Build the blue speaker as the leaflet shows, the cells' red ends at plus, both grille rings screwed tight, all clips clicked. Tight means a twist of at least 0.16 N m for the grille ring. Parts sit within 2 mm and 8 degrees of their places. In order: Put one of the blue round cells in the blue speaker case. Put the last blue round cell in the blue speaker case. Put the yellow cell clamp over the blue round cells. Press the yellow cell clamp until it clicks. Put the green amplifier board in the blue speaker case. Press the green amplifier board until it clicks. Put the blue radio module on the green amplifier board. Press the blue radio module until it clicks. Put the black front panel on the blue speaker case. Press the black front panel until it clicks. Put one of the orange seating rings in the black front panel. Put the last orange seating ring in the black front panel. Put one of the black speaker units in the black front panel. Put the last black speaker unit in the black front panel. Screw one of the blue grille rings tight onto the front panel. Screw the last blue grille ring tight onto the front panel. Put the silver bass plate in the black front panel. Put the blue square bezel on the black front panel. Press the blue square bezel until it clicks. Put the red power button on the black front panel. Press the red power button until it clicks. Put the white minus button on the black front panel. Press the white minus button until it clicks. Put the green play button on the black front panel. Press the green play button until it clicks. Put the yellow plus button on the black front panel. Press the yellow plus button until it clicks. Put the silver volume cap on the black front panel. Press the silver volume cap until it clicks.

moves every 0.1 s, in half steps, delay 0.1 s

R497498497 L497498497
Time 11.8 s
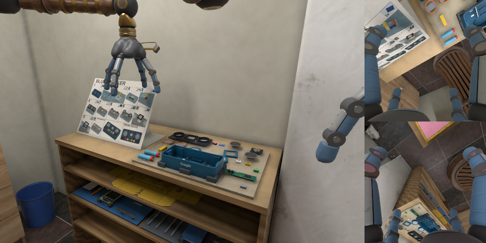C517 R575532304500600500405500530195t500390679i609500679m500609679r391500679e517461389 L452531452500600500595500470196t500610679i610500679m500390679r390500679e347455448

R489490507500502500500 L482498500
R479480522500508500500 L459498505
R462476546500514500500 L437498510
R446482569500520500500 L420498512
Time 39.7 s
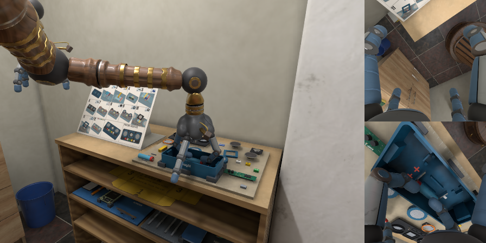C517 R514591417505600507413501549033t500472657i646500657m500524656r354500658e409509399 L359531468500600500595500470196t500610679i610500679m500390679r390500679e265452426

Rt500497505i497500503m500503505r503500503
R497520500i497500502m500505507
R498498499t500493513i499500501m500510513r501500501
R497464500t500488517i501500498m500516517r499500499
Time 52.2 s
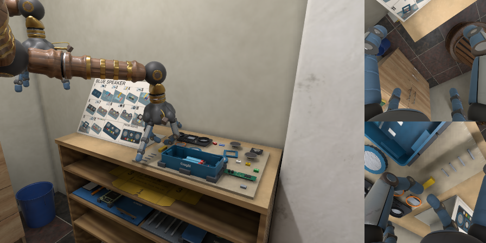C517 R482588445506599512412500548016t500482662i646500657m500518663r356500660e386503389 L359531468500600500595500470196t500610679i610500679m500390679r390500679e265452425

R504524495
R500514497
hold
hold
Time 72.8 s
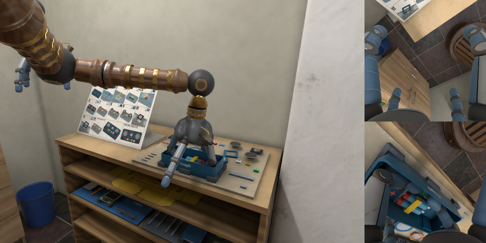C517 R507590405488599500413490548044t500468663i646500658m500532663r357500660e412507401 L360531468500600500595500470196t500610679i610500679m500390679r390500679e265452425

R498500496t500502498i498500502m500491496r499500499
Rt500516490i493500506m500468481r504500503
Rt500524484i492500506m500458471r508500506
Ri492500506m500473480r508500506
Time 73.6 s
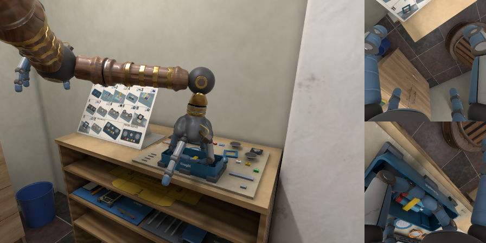C517 R506589405488599500413489548015t500477658i640500663m500512655r360500662e410507401 L359531468500600500595500470196t500610679i610500679m500390679r390500679e264452425

R471496513500500482500
R474498510501500486500t500505500
R487500503501500493500m500499500
Rt500504497i498500501m500493495r504500503
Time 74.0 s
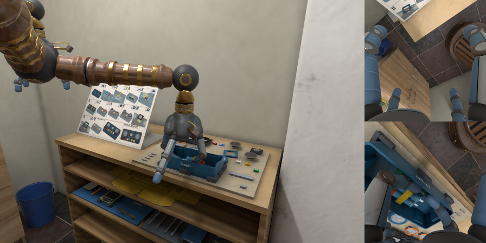C517 R501588408498600500412498548021t500478662i645500658m500518663r354500657e400507396 L359531468500600500595500470196t500610679i610500679m500390679r390500679e265452425

R504502498t500508494i495500504m500487490r507500506
Rt500501501i501500499m500503501r499500499
hold
R498502499501500498500t500497504m500509506e497510495
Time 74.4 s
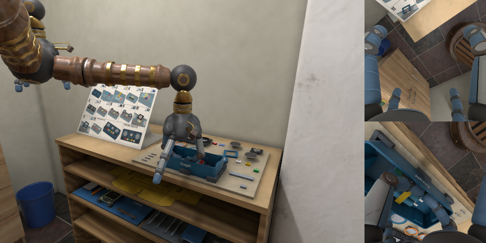C517 R501589408499600500412499548010t500483660i644500659m500513659r357500660e399508395 L359531468500600500595500470196t500610679i610500679m500390679r390500679e265452425

R496508499
R497510497
hold
hold
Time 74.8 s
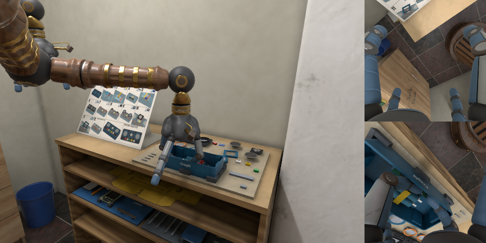C517 R500590408499600500412499548017t500481663i645500658m500518662r354500657e398509394 L359531468500600500595500470196t500610679i610500679m500390679r390500679e265452425

hold
R501500498m501501501
Rt500505500m501496501
hold
Rt500505500m500495500
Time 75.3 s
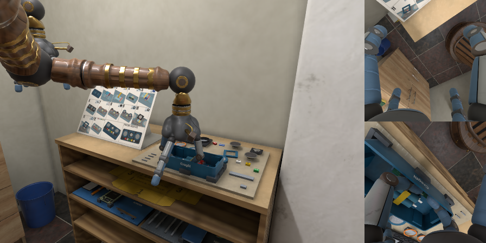C517 R500590408499600500412499548014t500484663i646500658m500517663r354500657e399509394 L359531468500600500595500470196t500610679i610500679m500390679r390500679e265452425

Rt500501499m500498498
Rt500503497i497500502m500495496r503500503
Ri492500506m500494495r508500506
R500498497t500504497i492500506
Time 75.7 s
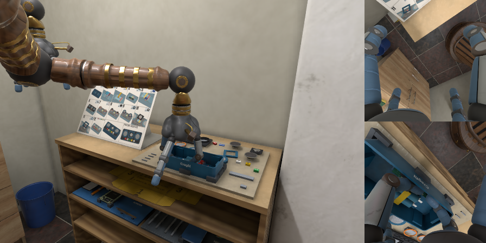C517 R500590408499600500412499548012t500484663i644500659m500516663r355500658e399509394 L359531468500600500595500470196t500610679i610500679m500390679r390500679e265452425

R500496497i492500506r508500506
R501494498i492500506r508500506
Ri492500505r508500505
Ri492500505m500495497r508500505
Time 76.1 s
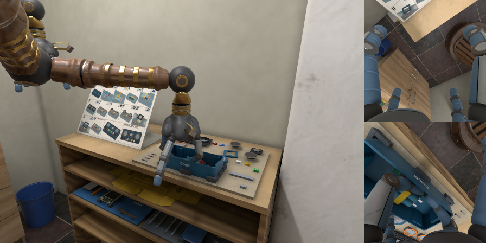C517 R500590408499600500412499548012t500484663i632500668m500516663r367500667e398509395 L359531468500600500595500470196t500610679i610500679m500390679r390500679e265452425

Ri492500505r508500505
hold
Rt500502498i499500501m500498498r501500501
R500496497501500498500t500500499i504500497m500500499r496500497
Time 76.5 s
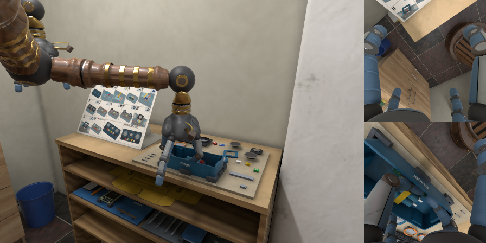C517 R500589408499600500412499548012t500484663i625500672m500516663r374500672e398509395 L359531468500600500595500470196t500610679i610500679m500390679r390500679e265452425

Rt500499500m500501500r496500497
R501496496500500500500t500498500m500502500
R503486503499504502500t500497500i503500499m500503500r498500499
R505468512499510502500t500494500i507500496m500506500r494500496
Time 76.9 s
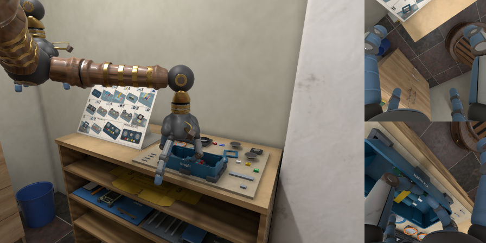C517 R500588409500600500413500549016t500482663i630500669m500517663r370500669e398508395 L359531468500600500595500470196t500610679i610500679m500390679r390500679e265452425

R509458533499526504500i510500494m500506500r491500494
R516462560498548509500i511500492r490500493e540450536
R519472581497562510500i509500493r492500494e555446540
R521482587498568512500r493500495e562450538
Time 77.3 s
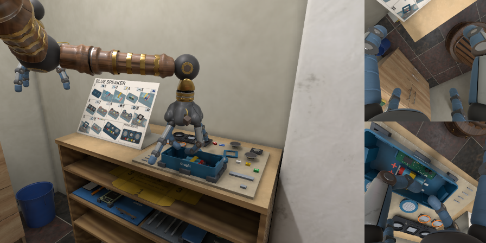C517 R503580421494600499434497575026t500477663i642500661m500523663r360500662e406497402 L359531468500600500595500470196t500610679i610500679m500390679r390500679e265452425

R521488590500568513500i503500497r495500496e563456534
R520492589503568513500i502500498e564462529
R519496591504568511500r498500499
R517498592507566511500
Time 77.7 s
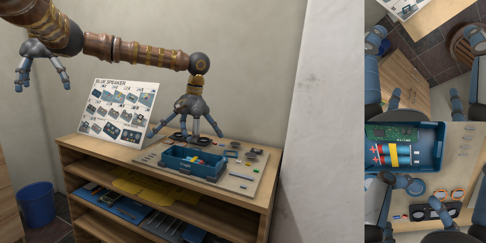C517 R507578443486599504482494598026t500477663i645500658m500523663r355500658e420488409 L359531468500600500595500470196t500610679i610500679m500390679r390500679e264452425

R517500592508566509500
R516498594509566508500
R515498592509566508500
R513498588511564506500
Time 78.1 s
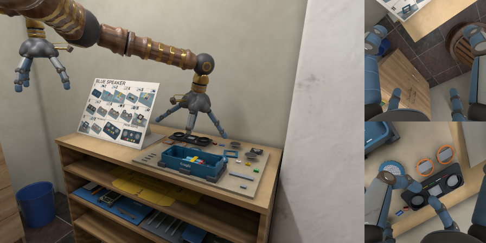C517 R511578464485598516533490594026t500477663i646500658m500523663r354500657e430482412 L359531468500600500595500470196t500610679i610500679m500390679r390500679e264452425

R511500571512552505500e519502502
R507506548509534502500
R504510524507518501500
R499506507504508501500
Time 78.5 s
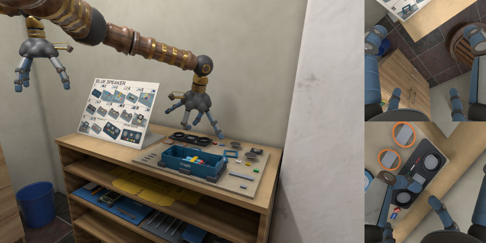C517 R512579477488596525559487580026t500477663i646500658m500523663r354500657e432482412 L359531468500600500595500470196t500610679i610500679m500390679r390500679e264452425

hold
hold
hold
R512510507
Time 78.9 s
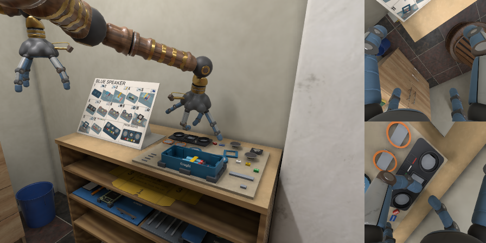C517 R512579477488596525560486579026t500477663i646500658m500523663r354500657e432482412 L359531468500600500595500470196t500610679i610500679m500390679r390500679e264452425

R523522516
R526526519
R524524515501500498500
R513520506
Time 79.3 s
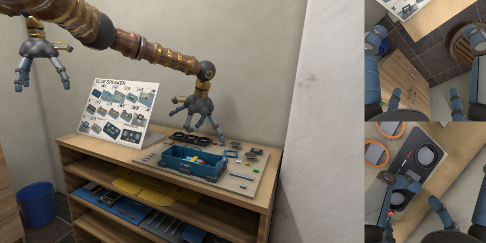C517 R517585482489596525560486579026t500477663i646500658m500523663r354500657e440486412 L359531468500600500595500470196t500610679i610500679m500390679r390500679e264452425

R503516500
R498510499
R498506493
R494504479
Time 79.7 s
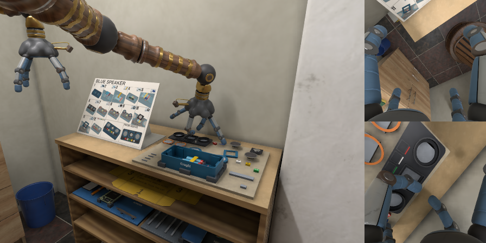C517 R517587482490596525559486579026t500477663i646500658m500523663r352501656e440487412 L359531468500600500595500470196t500610679i610500679m500390679r390500679e264452425

R485502464r502499502
R477502455r502497502
R476502454r503497503
R477502452
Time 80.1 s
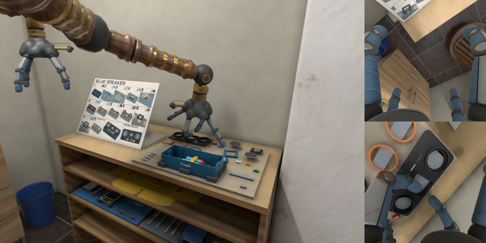C517 R513587474490596525559485579026t500477663i646500658m500523663r352502656e432486411 L359531468500600500595500470196t500610679i610500679m500390679r390500679e264452425

R477502452r502496502e471504494
R477502452r504496503
R477504452
R477504455
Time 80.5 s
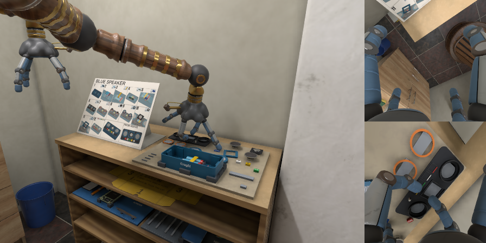C517 R509587466490596525559485580026t500477663i646500658m500523663r353501657e425485410 L359531468500600500595500470196t500610679i610500679m500390679r390500679e265452425

R479502459r503496502
R486498473r504496503
R496492489r504497504
R500484497r504498504
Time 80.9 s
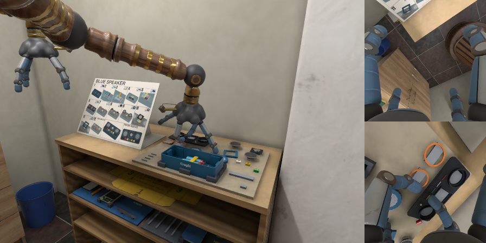C517 R505587459490596525559485579026t500477663i646500658m500523663r355498658e419484409 L359531468500600500595500470196t500610679i610500679m500390679r390500679e265452425

R499478494r504500504
R492478488r499502499
R483478483r496503497
R480480481
